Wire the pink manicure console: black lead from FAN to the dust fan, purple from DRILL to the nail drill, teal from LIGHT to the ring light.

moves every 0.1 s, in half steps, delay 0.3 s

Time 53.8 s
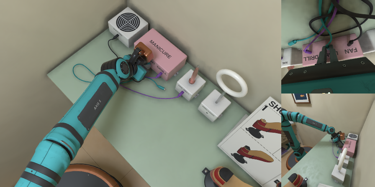C567 R507734386553569549431500573011

R503496500
R498496496
hold
hold
R498496496501500499515
hold
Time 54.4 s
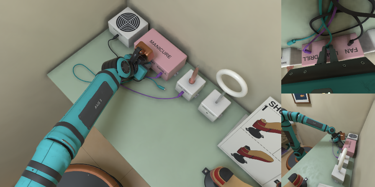C567 R508734386553569549431500573011

hold
hold
hold
hold
R494490495
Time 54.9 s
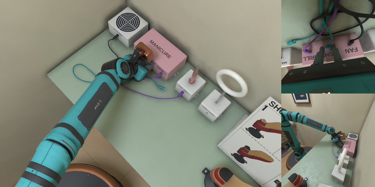C567 R508734386553568550431500573026

R491484489
R488474478500506500500
R488468466500512500500
R494468454500522500500
R501472445500532500500
R513480441500540500500
R518486439500546500500
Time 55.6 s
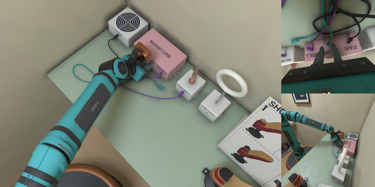C567 R506731383555568549434500575026

R526494438500548500500
R529500440500548500500
R532506445498548499500
R533508448498546499500
R528508456498538499500
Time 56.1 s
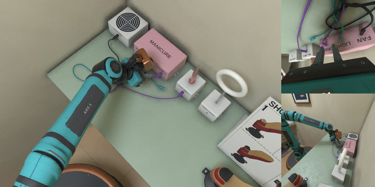C567 R508727372565568534455499589026

R522506466500530500500
R512504478500518500500
hold
R501498494
hold
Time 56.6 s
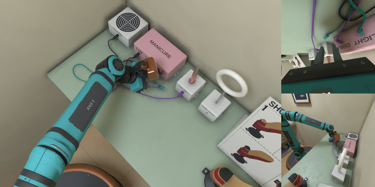C567 R515729360572568509488500599026

hold
R508506501502500500500
R516518503506500501500
R528532504512500501500
R532540507516500501500
R530540505516500501500
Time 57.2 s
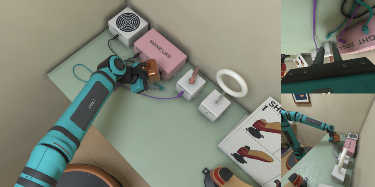C567 R516730359573568507491499600026

R522536504512500499497
R512528503
R504522498500500500492
R500516496490500499500
R499510494484500499500
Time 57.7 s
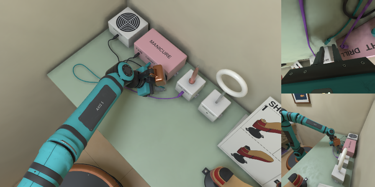C567 R523738361572568513492490599025

R499510494482500498500
R499510494486500501482
R499510494490500501500
hold
hold
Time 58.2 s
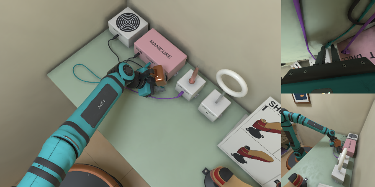C567 R523741361573568509491496600018

hold
R498506496
R498500498498500502514
R498498498498500502509
hold
hold
